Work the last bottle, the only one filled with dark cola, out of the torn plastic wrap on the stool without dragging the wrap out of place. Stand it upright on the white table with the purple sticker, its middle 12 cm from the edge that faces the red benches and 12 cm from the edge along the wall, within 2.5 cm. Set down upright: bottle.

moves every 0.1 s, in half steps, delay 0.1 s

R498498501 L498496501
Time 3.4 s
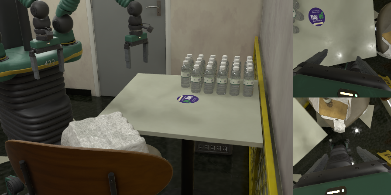C523 R389614583500600500433500426110e330501609 L480625642500600500433500426110e420513669

B501502496
B504508484
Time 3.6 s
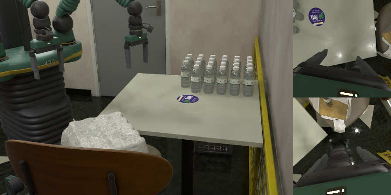C523 R389614583500600500433500426110e330501609 L480625642500600500433500426110e421513669

B507516468
B511523454
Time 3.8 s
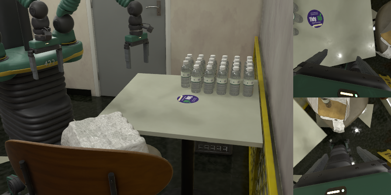C523 R387614581500600500429501429110e331501611 L481624636500600500429500429110e424513666

B514528444
B516532436
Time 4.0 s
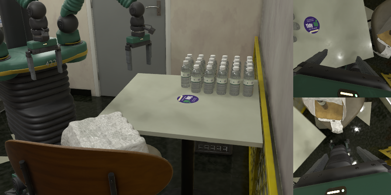C523 R387615580500600500425501434110e332501613 L484624629500600500425500434110e427513664

B517534432
L498498501 B517533432
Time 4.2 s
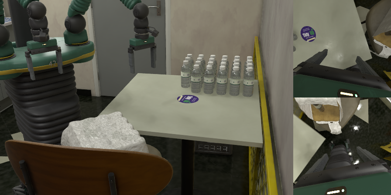C523 R387615579500600500417500444110e336501618 L489625615500600500417500444110e438513655

B516530436
B514527444
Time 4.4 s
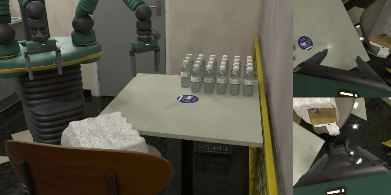C523 R386614577500600500412500453110e339501621 L491625602500600500412500453110e444513647

B511522455
B508515468
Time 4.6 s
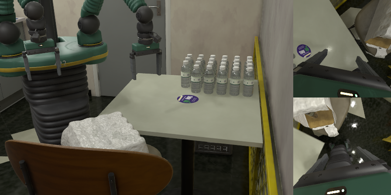C523 R385615576500600500409500459110e341501624 L492625593499600500409500459110e447513642

R492496501 B504508483
hold
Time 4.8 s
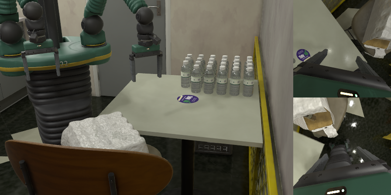C523 R384615575500600500408500462110e342501624 L492625590499600500408500462110e448513640

hold
hold
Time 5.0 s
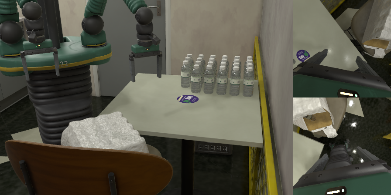C523 R383614575500600500407500462110e342501625 L491625589500600500407500462110e449513639

hold
hold
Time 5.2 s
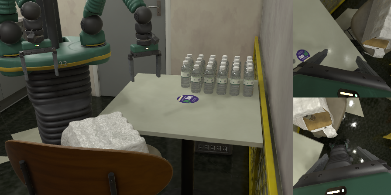C523 R383614575500600500407500462110e342501624 L491625589500600500407500462110e449513640

hold
hold
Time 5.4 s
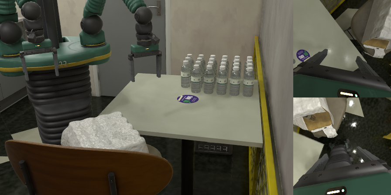C523 R384614575500600500408500462110e342501624 L491625589500600500408500462110e449513640

hold
hold
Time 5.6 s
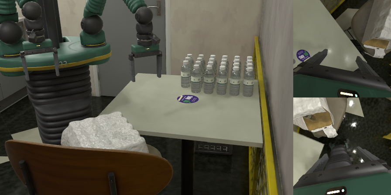C523 R384614575500600500408500462110e342501624 L491625590500600500408500462110e449513640

L496498500500500500476
L486506497
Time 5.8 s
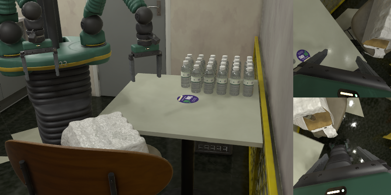C523 R384614575500600500408500462110e342501624 L491625590500600500408500462109e449513640

L473514494497500499500
L461524486489500496500
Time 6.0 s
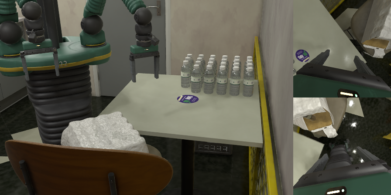C523 R384614575500600500408500462110e342501624 L489627589500600500408500462086e448513639

L452530479481500491500
L446534476473498488500
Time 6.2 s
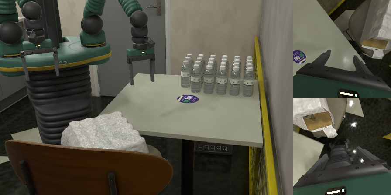C523 R384614575500600500408500462110e342501624 L484631586503600493408500462086e446512640

L443536474468498486500
L442536473465500485500
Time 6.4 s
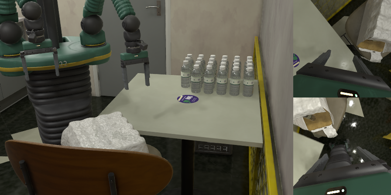C523 R384614575500600500408500462110e342501624 L480634584507599485408500461086e445511640

L443536474467500484500
L442534473468498486500
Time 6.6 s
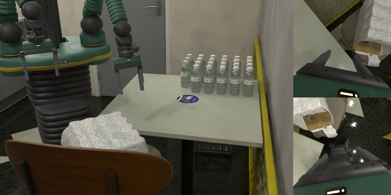C523 R384614575500600500408500462110e342501624 L474638581512595473408501461086e443510641

L442534471466498486500
L442536471466500486500
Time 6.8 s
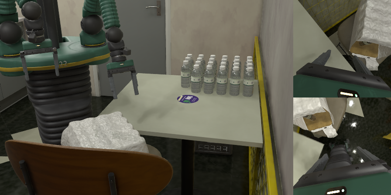C523 R384614575500600500408500462110e342501624 L466643578519589459408501460086e441512637

L444534472465500485500
L445534469465498485500
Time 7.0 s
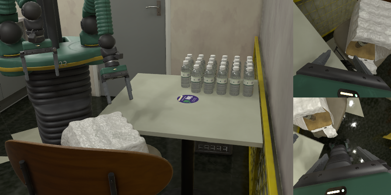C523 R384614575500600500408500462110e342501624 L460647575523583449408501460086e440516631

L444534467466498486500
L446534467468500486500
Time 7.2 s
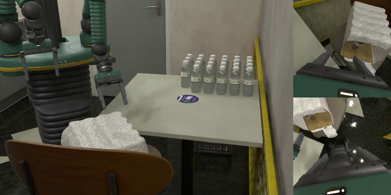C523 R384614575500600500408500462110e342501624 L455651571528575440409500459086e439523622

L448534466467500484500
L449534463465498485500
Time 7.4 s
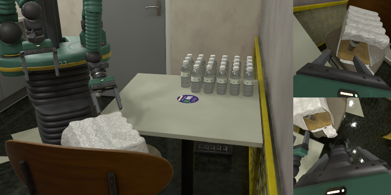C523 R384614575500600500408500462110e342501624 L449655567532566432409501459086e436533612

L452532460465498485500
L461530456468500486500
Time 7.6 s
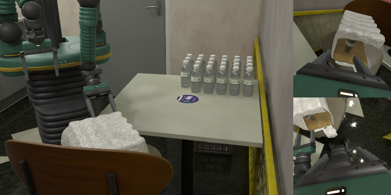C523 R383614575500600500408500462110e342501624 L444659563536555424409501458086e431545604

L472526455471500489500
L486516462476500491500
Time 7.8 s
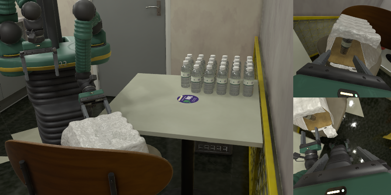C523 R383614575500600500408500462110e342501624 L441662558538545419409500458086e428556600

L498506470483500492500
L502500484
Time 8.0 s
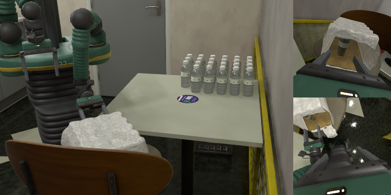C523 R383614575500600500408500462110e342501624 L440663556539540417409500458086e426559599

L502498495497500499500
hold
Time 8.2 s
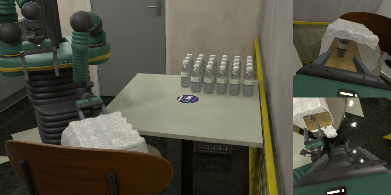C523 R383614575500600500408500462110e342501624 L441664554539538416409500458086e426562598

hold
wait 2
L499496503
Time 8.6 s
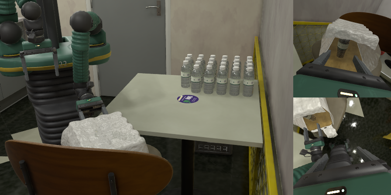C523 R383614575500600500408500462110e342501624 L441664554539538416409500458086e426562598

L500494504
hold
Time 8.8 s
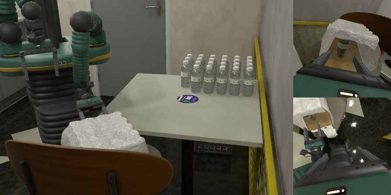C523 R383614575500600500408500462110e342501624 L441663554539538416409500458086e426561598

hold
hold
L509502481
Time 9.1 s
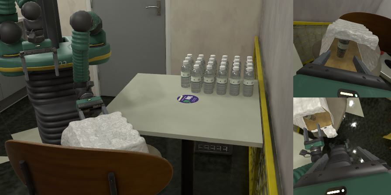C523 R383614575500600500408500462110e342501624 L441663554539538416409500458086e426561598

L520506461
L530508443
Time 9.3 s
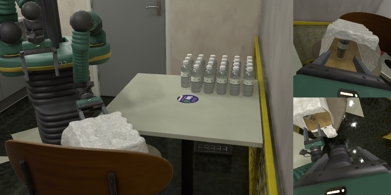C523 R383614575500600500408500462110e342501624 L442664551539538416409500458086e427562598

L532510434
L532510434
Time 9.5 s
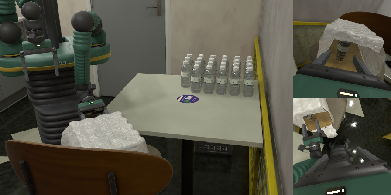C523 R383614575500600500408500462110e342501624 L446665545540537416409500457086e429562598

L529508442
L522506456
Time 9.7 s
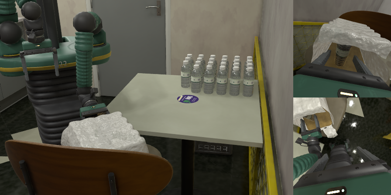C523 R383614575500600500408500462110e342501624 L448666539540537416410501457086e429563598

L513504470
L507500486
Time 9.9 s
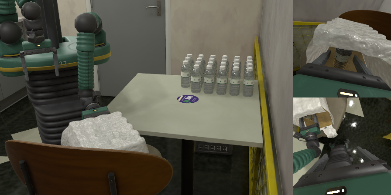C523 R383614575500600500408500462110e342501624 L451668533540537416409500458086e431565598

hold
hold
